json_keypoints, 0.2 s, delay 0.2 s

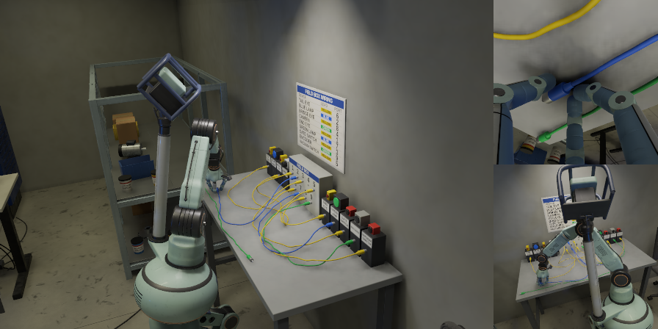R 269 468 13, 5 25 -97, -100 -5 -6, 17, tips 0 -34 146, 5 3 144, -9 4 146. Base. Camera -453 -1409 937, 41 84 -37, 88 -46 -7
{"arm": {"points": [263.2, 437.5, 129.0, 287.1, 468.5, 14.1, 250.3, 466.6, 11.8], "thumb": [0.0, -33.6, 146.4], "index": [5.3, 2.7, 144.3], "middle": [-9.3, 3.6, 146.3]}, "base": [0.0, 0.0, 0.000]}

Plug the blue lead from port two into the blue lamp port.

{"arm": {"points": [264.0, 438.6, 122.7, 285.8, 468.9, 7.5, 252.9, 467.2, 5.5], "thumb": [0.0, -29.4, 146.3], "index": [5.9, 3.1, 146.5], "middle": [-4.3, 2.4, 146.5]}}
